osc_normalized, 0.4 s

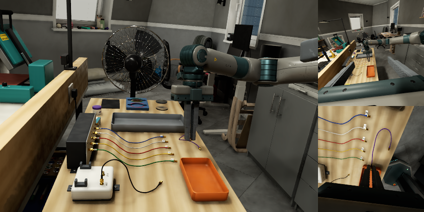R 643 -329 90, -5 18 -98, -96 -27 0, 8. L 503 126 424, 18 -94 -28, -98 -19 2, 128. Camera 734 451 442, 2 -95 -31, -100 -5 8

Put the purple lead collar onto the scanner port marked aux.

[0.015, 0.007, 0.150, 0.000, 0.000, 0.000, 1.00, 0.000, 0.000, 0.000, 0.000, 0.000, 0.000, -1.00]
